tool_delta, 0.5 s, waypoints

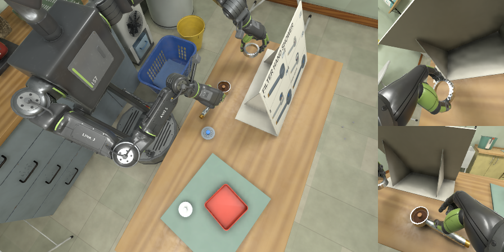R 57 700 387, 26 86 44, 86 0 -51, 11, tips 15 28 125, 15 65 126, 6 43 74, -10 40 66, -21 39 59. L 219 682 594, 0 100 -1, -100 0 3, 61, tips 14 -7 124, 24 -82 125, 7 -84 125, -10 -43 56, -22 -41 51. Base. Camera 783, -9 94 33, 100 9 0

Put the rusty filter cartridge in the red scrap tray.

R508498503502499497501t500500500i501499500m500500500r500500500l500500500 L501500499500500500485t504462492i499519498m500518496r500501500l501501501 B500500500
